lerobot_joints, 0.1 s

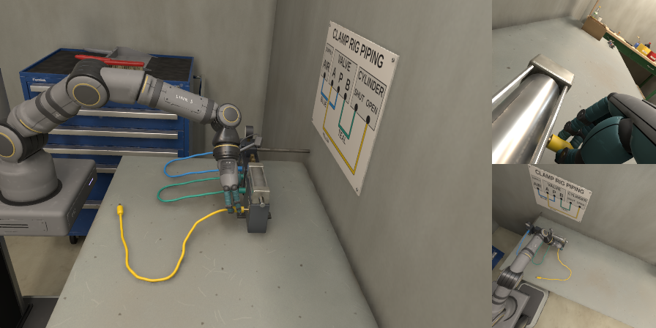R joints 16 46 22 67 -60 76 124, 597 -148 58, 20 -10 -97, -19 -98 6, 7, tips 12 28 104, 21 47 106, 4 48 105. Torso joints 487. Base. Camera 523 -857 571, 11 87 -48, 99 -8 9
{"j1.pos": 15.7, "j2.pos": 45.9, "j3.pos": 21.8, "j4.pos": 67.2, "j5.pos": -60.2, "j6.pos": 76.1, "j7.pos": 123.8, "grip.pos": 9, "thumb_x.pos": 12.0, "thumb_y.pos": 28.1, "thumb_z.pos": 104.5, "index_x.pos": 20.9, "index_y.pos": 46.9, "index_z.pos": 106.3, "middle_x.pos": 4.3, "middle_y.pos": 48.4, "middle_z.pos": 104.8, "t1.pos": 487.4, "forward.pos": 0.0, "left.pos": 0.0, "turn_left.pos": 0.0}

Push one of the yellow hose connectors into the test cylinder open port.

{"j1.pos": 15.1, "j2.pos": 47.4, "j3.pos": 21.7, "j4.pos": 64.7, "j5.pos": -60.3, "j6.pos": 76.7, "j7.pos": 123.1, "grip.pos": 0, "thumb_x.pos": 20.2, "thumb_y.pos": 70.0, "thumb_z.pos": 77.6, "index_x.pos": 13.9, "index_y.pos": 23.1, "index_z.pos": 93.2, "middle_x.pos": 3.8, "middle_y.pos": 28.7, "middle_z.pos": 92.4, "t1.pos": 487.4, "forward.pos": 0.2, "left.pos": 0.1, "turn_left.pos": 0.0}
